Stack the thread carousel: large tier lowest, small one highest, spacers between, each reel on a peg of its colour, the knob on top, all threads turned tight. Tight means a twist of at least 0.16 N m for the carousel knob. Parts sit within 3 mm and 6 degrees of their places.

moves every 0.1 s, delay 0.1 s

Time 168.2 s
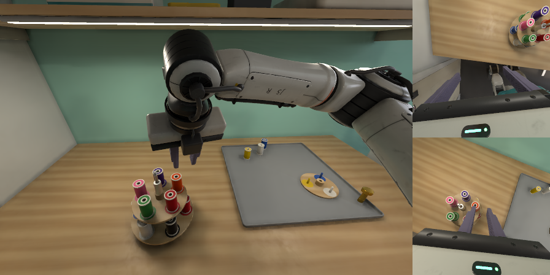C530 R493564333484588544595501532033e579521317 L412545278500600500594500533128e380500214 E480530

R550517512500496499500
R550517512499496499500
R550516512500496500500
R550516512500496500500
R550516512500495499500
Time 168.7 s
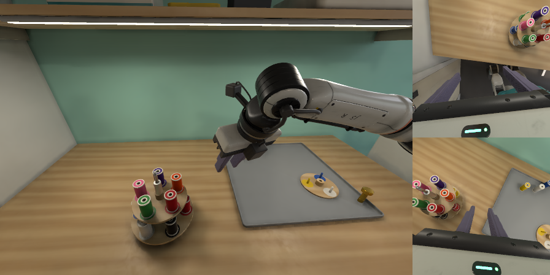C530 R521574340480588543591501540039e610533303 L412545278500600500594500533128e380500214 E480530

R550516512500495499500
R550516512500496500500
R550515512500496500500
R550515512500496499500
R550516513500496499500
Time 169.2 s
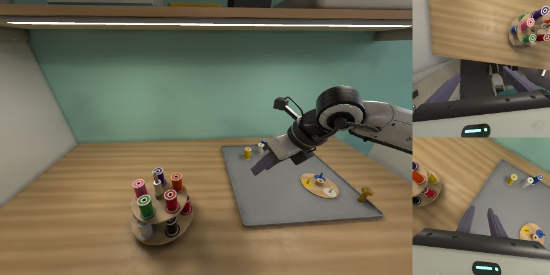C530 R549582346477588541587500549039e629539278 L412545278500600500594500533128e380500214 E480530

R550516512500495500500
R550516512500495500500e512503469
R550516512500496499500e508504476
R549515513500496499500e506503481
R550515512500495500500e505501486
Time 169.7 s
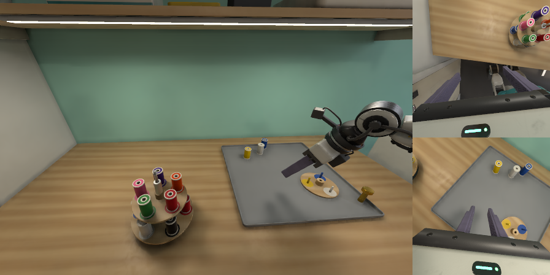C530 R577591353474588539583500556039e635540262 L412544278500600500594500533128e380500214 E480530

R550516512500495500500e503501490
R549516512500496499500e502501495
R547515512500496499500e500500500
R543513510501496499500e499500503
R531510507e499500504
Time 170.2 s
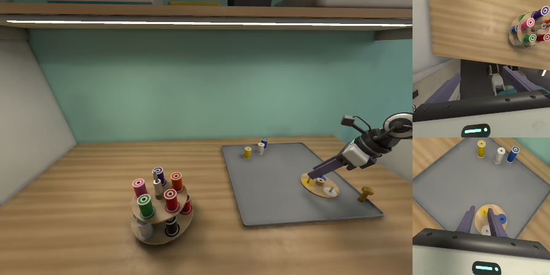C530 R604599359470588536578501563039e635541260 L412545278500600500594500533128e380500214 E480530

R519506505500499499500e499500504
R508503502e499500503
R502501500e501500500
Re500500500
hold
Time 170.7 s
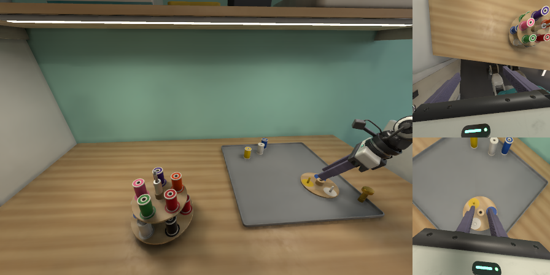C530 R612602361470588536576500564039e635541261 L412545278500600500594500533128e380500214 E480530

R500501501
R500505501
R499510500
R499516500
R500520500
